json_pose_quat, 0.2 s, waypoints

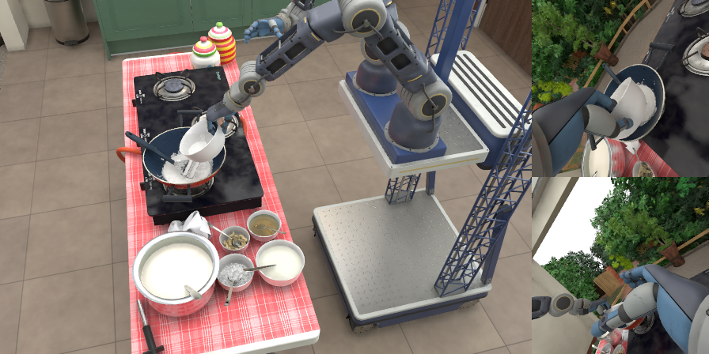R 580 -209 450, 29 95 9, 96 -29 2, 81, tips 13 -10 103, 18 89 104, 3 90 105, -11 90 102. L 764 31 301, -6 2 -100, -95 29 6, 0, tips 13 -32 104, 17 -42 105, 4 -42 104, -11 -42 102. Camera 909 1108 1247, -17 -66 -73, -97 24 1
{"right": {"position": [0.580, -0.209, 0.450], "rotation": [0.433, -0.537, -0.409, -0.597], "gripper": 0.081, "thumb": [0.013, -0.010, 0.103], "index": [0.018, 0.089, 0.104], "middle": [0.003, 0.090, 0.105], "ring": [-0.011, 0.090, 0.102]}, "left": {"position": [0.764, 0.031, 0.301], "rotation": [0.017, 0.594, -0.804, -0.025], "gripper": 0.000, "thumb": [0.013, -0.032, 0.104], "index": [0.017, -0.042, 0.105], "middle": [0.004, -0.042, 0.104], "ring": [-0.011, -0.042, 0.102]}}

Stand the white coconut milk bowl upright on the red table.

{"left": {"position": [0.745, 0.037, 0.296], "rotation": [-0.068, 0.591, -0.799, 0.089], "thumb": [0.018, -0.065, 0.084], "index": [0.015, -0.020, 0.093], "middle": [0.004, -0.038, 0.102], "ring": [-0.009, -0.036, 0.099]}}
